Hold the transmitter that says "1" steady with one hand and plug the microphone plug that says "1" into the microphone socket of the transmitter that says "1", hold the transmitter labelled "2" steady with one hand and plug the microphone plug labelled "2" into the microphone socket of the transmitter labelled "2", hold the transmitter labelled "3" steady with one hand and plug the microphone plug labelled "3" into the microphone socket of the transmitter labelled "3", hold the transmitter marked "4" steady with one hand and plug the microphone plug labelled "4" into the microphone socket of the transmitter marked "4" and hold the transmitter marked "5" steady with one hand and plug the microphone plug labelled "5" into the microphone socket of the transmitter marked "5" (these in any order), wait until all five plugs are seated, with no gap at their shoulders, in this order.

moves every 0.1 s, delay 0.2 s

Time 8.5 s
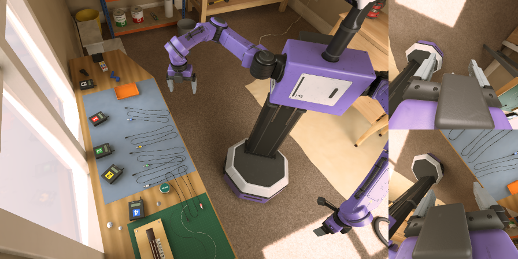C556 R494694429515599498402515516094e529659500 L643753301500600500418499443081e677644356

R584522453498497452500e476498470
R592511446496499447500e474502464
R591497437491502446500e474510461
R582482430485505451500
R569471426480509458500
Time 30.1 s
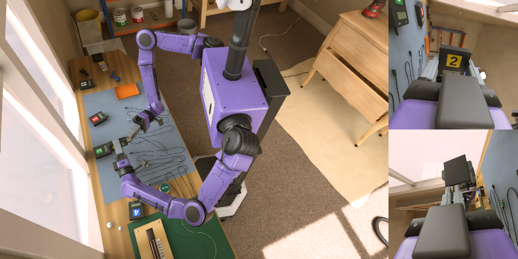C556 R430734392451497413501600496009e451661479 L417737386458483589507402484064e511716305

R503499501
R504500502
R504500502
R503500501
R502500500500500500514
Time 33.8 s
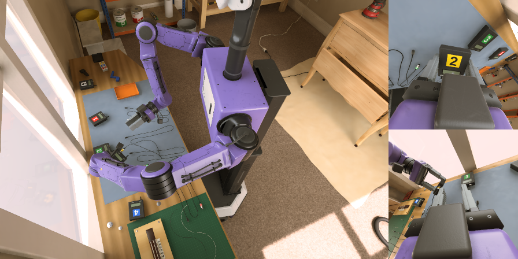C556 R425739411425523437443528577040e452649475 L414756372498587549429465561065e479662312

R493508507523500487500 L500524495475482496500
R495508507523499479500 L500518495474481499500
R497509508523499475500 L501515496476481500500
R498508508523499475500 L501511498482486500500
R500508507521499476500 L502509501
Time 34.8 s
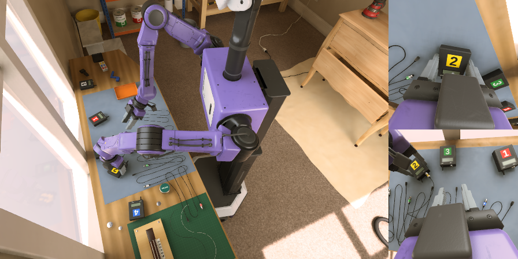C556 R421745417447577464444500583040e464624463 L414770368500600500408500540079e470658343

hold
hold
hold
Re497502508
Re494506520
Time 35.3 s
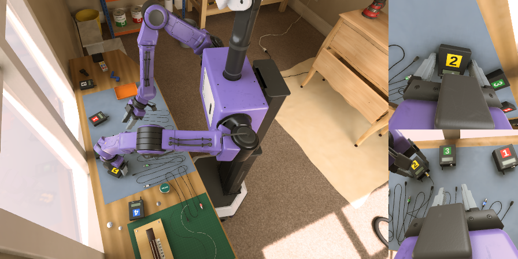C556 R421745417447577464444500583040e464624463 L414771368500600500408500540081e470658343

Re491511532
R500500500e491515537
Re492517539
Re494518536 L500498500
R502499506507503499500e500501506 L501486499500499500500
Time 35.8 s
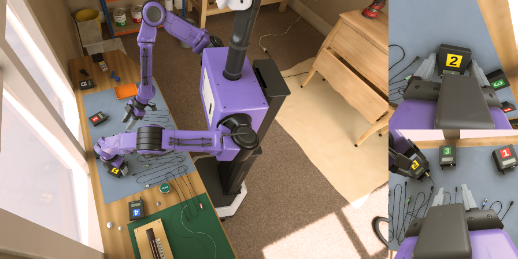C556 R421745417447577464444500583040e461627471 L414771368500600500408500540081e470658343

R505499515517507497500e511479465 L500470499500498500500
R508496524525510497500e523462432 L500456491500495500500
R511494530528512497500 L501451481500493500500
R512493534528513497500e535471425 L501462470500492499500
R512493538528513497500e531482439 L501480467500492499500
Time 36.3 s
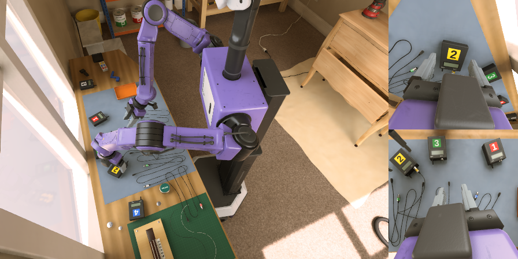C556 R422744423448584484450485585040e463624469 L414760367500600500407500537081e471652342

R513496539525513495500e519493463 L500495474500494499500
R514499538520513494500e509498481 L500501486
R515503535507513491500
R516505532493513489500
R516507527483514487500
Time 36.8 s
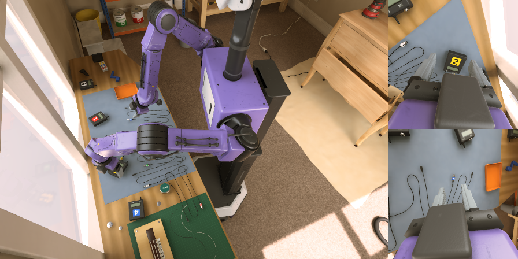C556 R428742438455586524464457583040e474617447 L414753356500600500404500529081e474644335

R515508523478515486500
R513508517477515486500
R511506512477514486500
R507504507483510490500
hold
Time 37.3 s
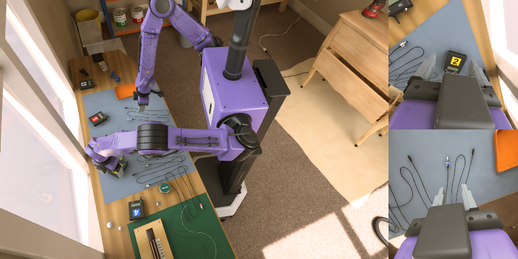C556 R435745449476597507478488597040e470616469 L414753356500600500404500529081e474644335

hold
hold
hold
hold
B501500498
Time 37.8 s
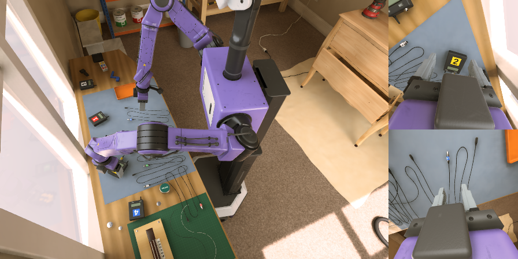C556 R436746450483599497484500599040e470618484 L414753356500600500404500529081e474644335

B504500489
B509500475
L499500501 B514499458
R499501502 B519499445
L498500503 B523499434
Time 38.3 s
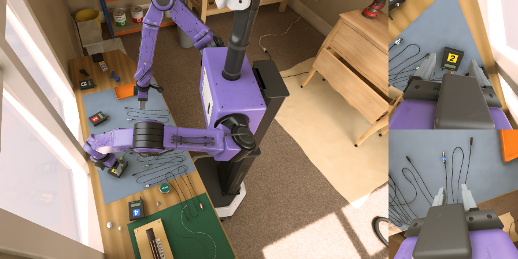C556 R436746454483598498488500599040e470618485 L410753361500600500405500533081e470644337

B526498427
B527498421
B527498420
L501500501 B526498424
B525498428
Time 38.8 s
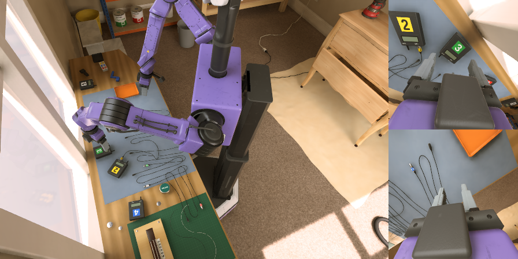C556 R438746480483599502512500599040e478618501 L390753397500600500416500554081e444644357

B522499438
B518499450
L500499498 B513499463
B508500477
R501499498 L500499497
